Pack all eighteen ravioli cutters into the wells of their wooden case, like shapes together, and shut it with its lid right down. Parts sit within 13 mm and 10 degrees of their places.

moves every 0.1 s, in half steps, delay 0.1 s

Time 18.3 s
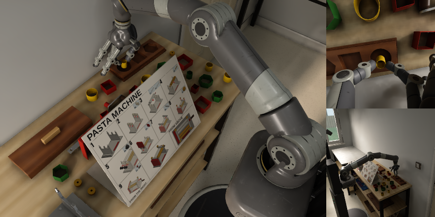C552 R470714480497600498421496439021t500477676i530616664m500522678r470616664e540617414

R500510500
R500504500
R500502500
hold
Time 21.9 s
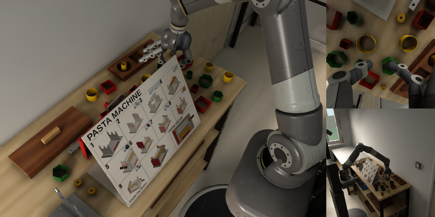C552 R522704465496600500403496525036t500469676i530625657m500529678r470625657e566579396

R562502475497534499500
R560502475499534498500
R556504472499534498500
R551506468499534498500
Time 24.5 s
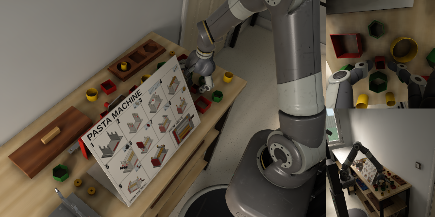C552 R546719452497600503429496571034t500470676i530625657m500527678r470625657e571574391

Rt500505500m500495500r500501499
Rt500504500m500496500
Rt500505500m500495500
Rt500501499i500504496m500498499r500499501
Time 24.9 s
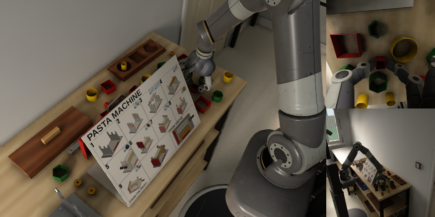C552 R546719452497600503429496571024t500475676i530621660m500522678r470625657e571574391

R500498500i500503498m500497499r500495504
R500486500t500501499i500502499r500495505
R500470500i500501499r500494505
R500452500t500502500i500499501r500495504
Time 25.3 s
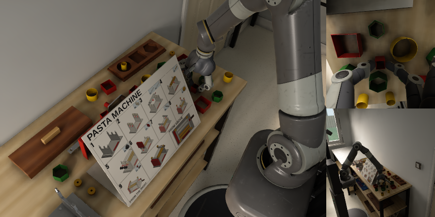C552 R546717452497600503429496571022t500475676i530621660m500521678r470622659e571573390

R497442502500498500500
R489448512497490499500
R480462524497482499500m500497499r500498501
R470478535498476501500
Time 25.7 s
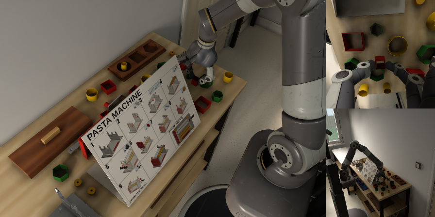C552 R545706453497600502427496568022t500476676i530620662m500521678r470617663e574570384

R463488539498470501500
R459492540500468500500
R454494540500466500500
R452496537500466500500
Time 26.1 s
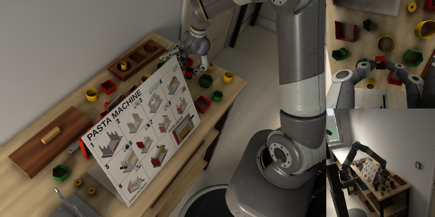C552 R537702461496600501414497551022t500476676i530620661m500521678r470615664e572573389

R451496535503466501500
R451496535503466501500
R450496533501466502500
R450498533501466502500
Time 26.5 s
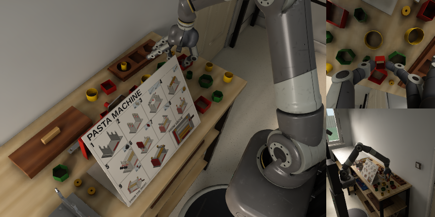C552 R526701469497600500403497526022t500476676i530620661m500521678r470615664e568578396

R449496532500466500500
R449496532502466499500
R447498533503466501500
R450498533501468502500
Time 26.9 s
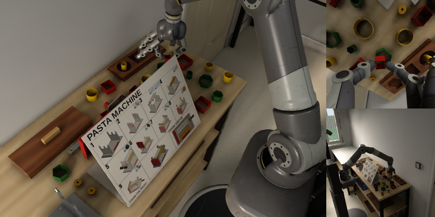C552 R515701476497600499400497499022t500476676i530620661m500521678r470615664e564585403

R450498533501468502500
R449498532501466502500
R446498531501466502500
R447498533503466501500
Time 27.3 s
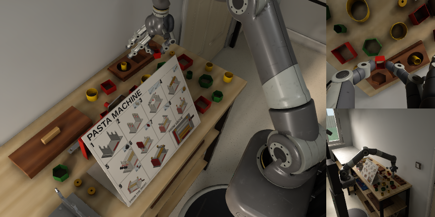C552 R503700484497600498404496473022t500476676i530620661m500521678r470615664e559594410

R450500533503466501500
R449502532501466502500
R452504530500468500500
R458512526500474500500
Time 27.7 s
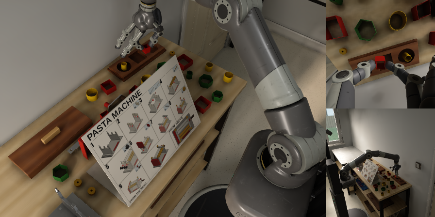C552 R492700491497600498414496448022t500476676i530620661m500521678r470615664e552606416

R466520521501478502500
R479526515503486501500
R488526507503494501500
R494518501
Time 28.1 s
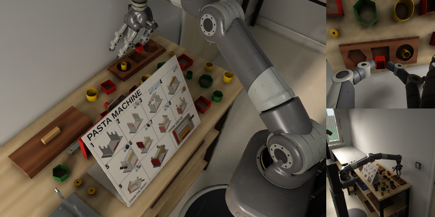C552 R485704496497600498424496435022t500476676i530620661m500521678r470615664e547619420

hold
hold
hold
R501504497500496500500
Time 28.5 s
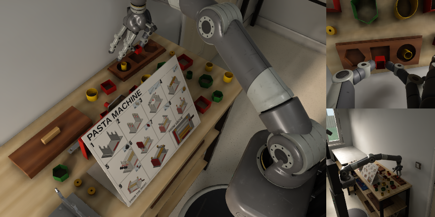C552 R484706496497600498425497434022t500476676i530620661m500521678r470615664e546620421

R501512497500492500500
R499522498
R500528500
R500528500
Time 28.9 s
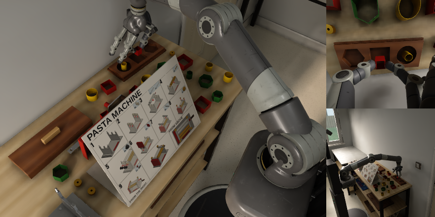C552 R484709496497600498427497431022t500476676i530620661m500521678r470615664e546621421

R500524500
R500520500
R500518500
R500512500
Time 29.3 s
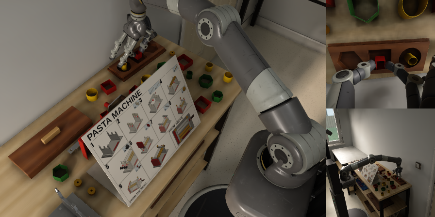C552 R484715496497600498427497431022t500476676i530620661m500521678r470615664e546623422

hold
R500500500
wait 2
Rt500501500m500499500
Rt500501500m500499500
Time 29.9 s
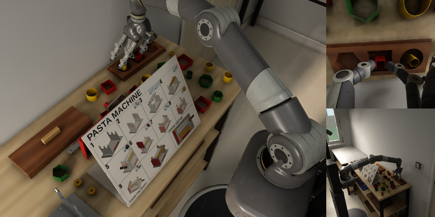C552 R484716496497600498427497431022t500476676i530620661m500521678r470615664e546624422

Rt500498500m500502500
Rt500497500m500503500
Rt500495500m500504500
Rt500492500i500501499m500508500r500503498
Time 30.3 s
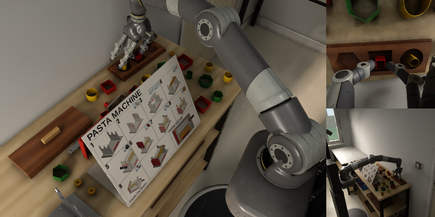C552 R484716496497600498427497431026t500474676i530620661m500523678r470615664e546624422

Rt500492500i500503497m500508500r500506496
Ri500504497r500507495
Ri500505496m500504500r500505496
Rr500503497
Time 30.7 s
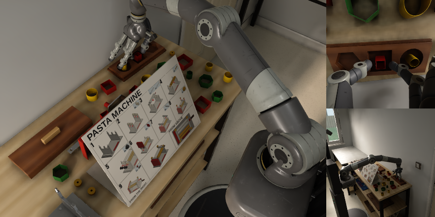C552 R484716496497600498427497431042t500466676i530621660m500531678r470622660e546624422

hold
Rr500502498
R500492500i500502498
R500478500
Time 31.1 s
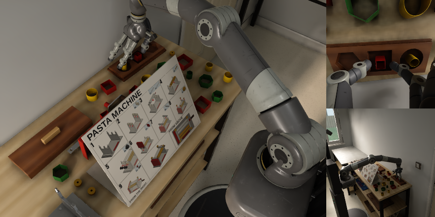C552 R484716496497600498427497431044t500465676i530623659m500533678r470624657e546624422

R504462500
R511452498i500503497
R524456497
R542468495
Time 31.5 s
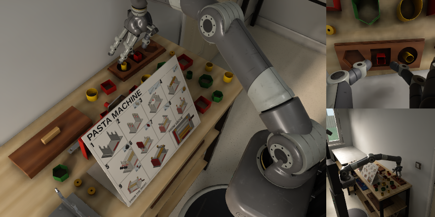C552 R485708496497600499427497431044t500465676i530622659m500533678r470624657e547619421

R564482493497502499500
R584490488497504499500
R596496487500504500500
R600498487500504500500
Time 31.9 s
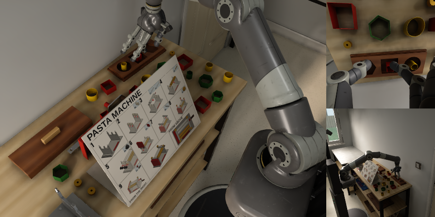C552 R501704494497600498426496433044t500465676i530622659m500533678r470624657e556607419

R599498485
R600500487499504498500
R600500487
R600502487499504498500
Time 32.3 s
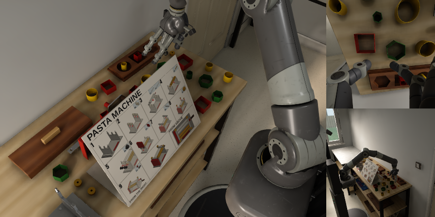C552 R523704491497600499424497435044t500465676i530622659m500533678r470624657e569594415

R600502487
R600502487498504501500
R599502488
R594506489499504498500
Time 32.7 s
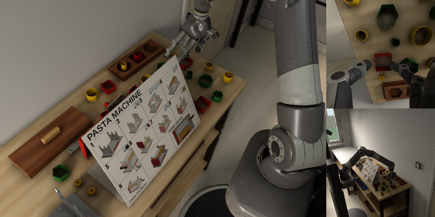C552 R546705488496600498422496437044t500465676i530622659m500533678r470624657e581586411

R582512489
R565520490499502498500
R543524494
R522530498500502500500
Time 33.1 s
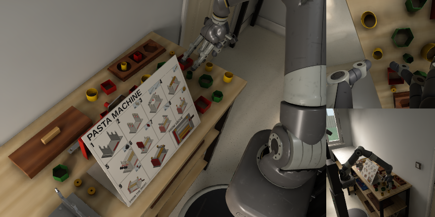C552 R563708485497600498421496438044t500465676i530622659m500533678r470624657e589583409

R509526499
hold
hold
hold
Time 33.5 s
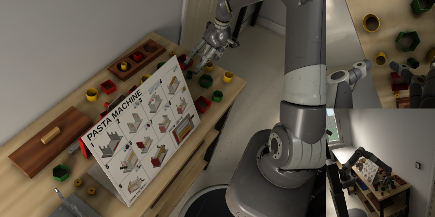C552 R564712485497600498421496439044t500465676i530622659m500533678r470624657e590584410

hold
R498508501
R497518499499498498500
R497522499
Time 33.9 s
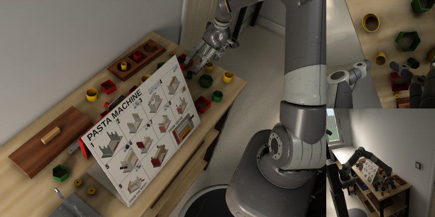C552 R564713485497600498421496439044t500465676i530622659m500533678r470624657e590585411

R498522501
R500518500
R502514499
R502508499
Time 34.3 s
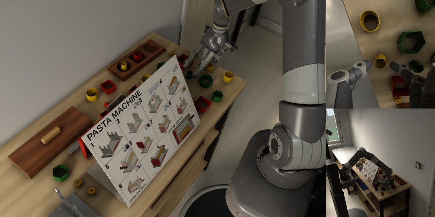C552 R564718485497600498421496438044t500465676i530622659m500533678r470624657e589587413

R500502500
hold
hold
Rt500505500i500502498m500495500
Rt500508500m500493500
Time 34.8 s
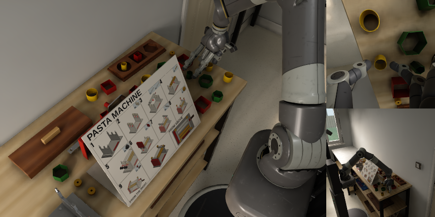C552 R564718485497600498421497438044t500465676i530622659m500533678r470624657e589587414

Rt500503499i500501499m500496499r500498502
Rt500503500i500503497m500497500r500501500
Rt500506500m500495500
Rt500505500m500496500
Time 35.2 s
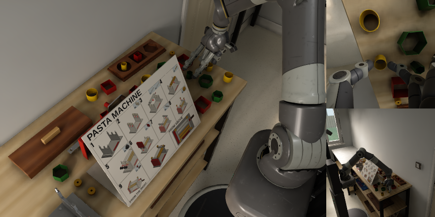C552 R564718485497600498421497438033t500470676i530621660m500527678r470625657e589587413

Rt500505500m500495500
Rt500501499i500503497m500497499r500499500
R500498500i500501499r500498501
R500484500i500500499r500498501
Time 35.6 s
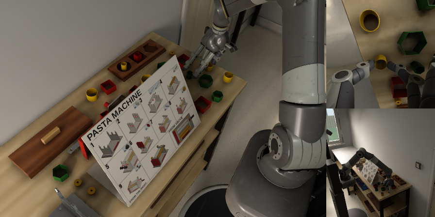C552 R564718485497600498421497438028t500473676i530620661m500525678r470621660e589587413

R500468500i500500499
R499452498i500501499m500498499r500503498
R493442497
R476450499
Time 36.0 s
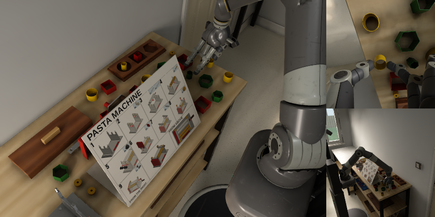C552 R564710485497600498421497438029t500472676i530616665m500525678r470616664e589584410

R454464498
R430478497
R410484495
R400490494
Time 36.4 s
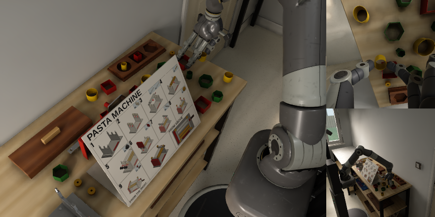C552 R552703485497600498421496438029t500473676i530616664m500525678r470618663e586582407

R395494494
R395496494
R395494494501500502500
R394494493
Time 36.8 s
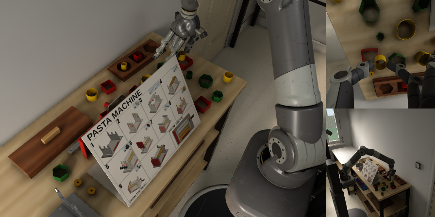C552 R529701483498600497421497438029t500473676i530616664m500525678r470618663e575586409

R394496493
R395496494
R397496493
R397498493
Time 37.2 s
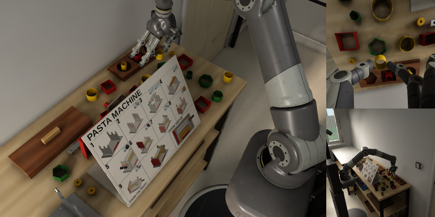C552 R505700482497600498421497438029t500473676i530616664m500525678r470618663e564592411

R395498494
R397500493
R402502495
R420510496501502502500
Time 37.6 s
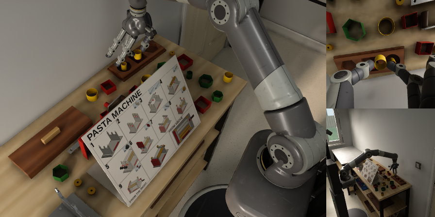C552 R482700481498600497421497438029t500473676i530616664m500525678r470618663e550603412

R439520496
R464528499
R482528502
R494518501
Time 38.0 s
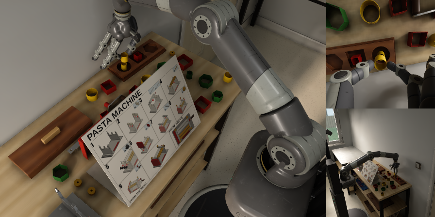C552 R470705480497600498421496439029t500473676i530616664m500525678r470618663e541614413

hold
hold
hold
R501502497
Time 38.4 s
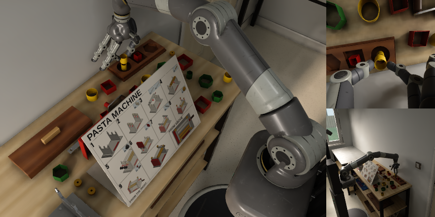C552 R470706480497600498421496439029t500473676i530616664m500525678r470618663e540615414

R500508496
R500512496
R501514497
R500514500
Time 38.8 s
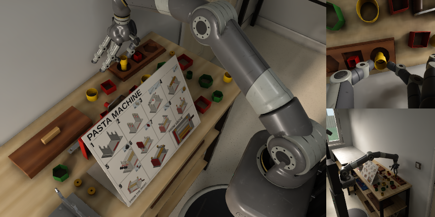C552 R470708479497600498421496439029t500473676i530616664m500525678r470618663e540615414

R500514500
R500518500
R500522500
R500522500
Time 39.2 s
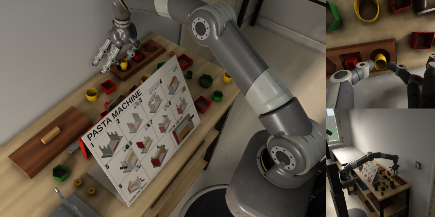C552 R470711479497600498421496439029t500473676i530616664m500525678r470618663e540616414

R500520500
R500516500
R500508500
R500502500
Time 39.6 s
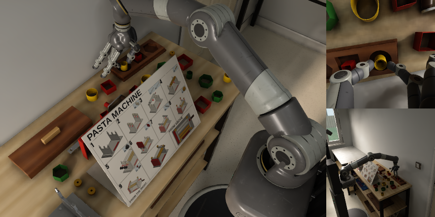C552 R470716479497600498421496439029t500473676i530616664m500525678r470618663e540618415

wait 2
Rt500501500i500502499m500499500r500501500
Rt500499500i500501500m500499500r500501500
Rt500498500m500502500
Rt500497500m500503500
